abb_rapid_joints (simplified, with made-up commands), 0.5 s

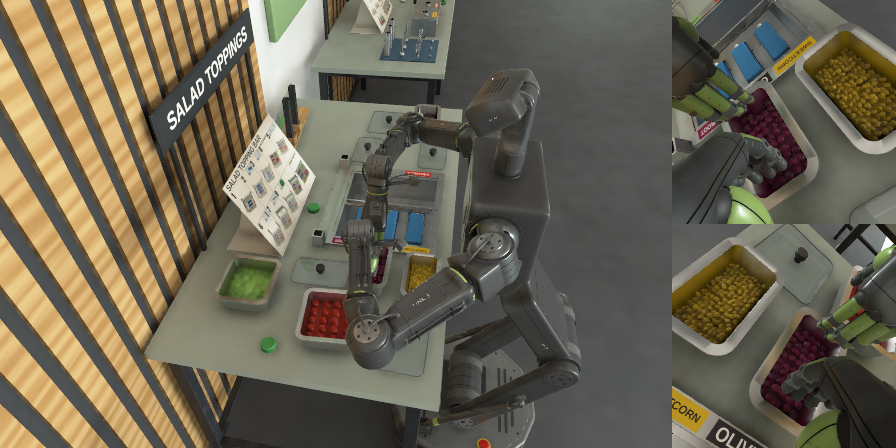R joints 68 40 -74 125 79 -82 -9, 330 -89 945, 1 -32 -95, 0 95 -32, 82, tips 15 -1 125, 21 96 125, 4 96 125, -12 95 122, -28 98 106. L joints 73 44 -80 125 82 -77 -11, 333 107 944, 0 32 -95, 0 95 32, 80, tips 15 1 124, 21 -94 125, 4 -94 125, -13 -95 121, -27 -96 107. Torso joints 449. Base. Camera 174 1002 2019, 19 -70 -68, -98 -22 -5
T_ROB_R: MoveAbsJ [67.6,40.0,-74.1,124.8,79.0,-82.2,-8.9], v10, fine, tool0;
T_ROB_R: g_MoveTo 82.2;
T_ROB_R: Set_thumb [14.8,-1.5,124.8];
T_ROB_R: Set_index [20.6,95.7,125.4];
T_ROB_R: Set_middle [4.4,95.8,125.4];
T_ROB_R: Set_ring [-12.4,95.2,121.7];
T_ROB_R: Set_little [-27.7,97.7,105.8];
T_ROB_L: MoveAbsJ [72.8,44.3,-79.8,125.0,82.4,-77.3,-11.2], v10, fine, tool0;
T_ROB_L: g_MoveTo 79.6;
T_ROB_L: Set_thumb [15.0,0.6,124.1];
T_ROB_L: Set_index [20.9,-94.0,125.1];
T_ROB_L: Set_middle [4.3,-94.1,124.9];
T_ROB_L: Set_ring [-12.9,-94.8,121.3];
T_ROB_L: Set_little [-27.3,-95.6,106.7];
Set_torso [449.4];
Set_base [0.0,0.0,0.0];

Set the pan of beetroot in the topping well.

T_ROB_R: MoveAbsJ [64.0,41.3,-76.2,124.0,74.8,-79.3,-10.7], v80, fine, tool0;
T_ROB_R: g_MoveTo 80.2;
T_ROB_R: Set_thumb [14.8,-1.4,124.8];
T_ROB_R: Set_index [21.1,94.8,125.4];
T_ROB_R: Set_middle [4.4,93.9,125.4];
T_ROB_R: Set_ring [-12.5,95.0,121.7];
T_ROB_R: Set_little [-27.6,96.4,106.8];
T_ROB_L: MoveAbsJ [69.1,45.5,-81.8,124.2,78.1,-74.3,-13.1], v80, fine, tool0;
T_ROB_L: g_MoveTo 79.1;
T_ROB_L: Set_thumb [15.0,0.5,124.2];
T_ROB_L: Set_index [20.8,-93.8,125.0];
T_ROB_L: Set_middle [4.3,-94.3,124.9];
T_ROB_L: Set_ring [-12.9,-95.0,121.3];
T_ROB_L: Set_little [-27.3,-95.8,107.1];
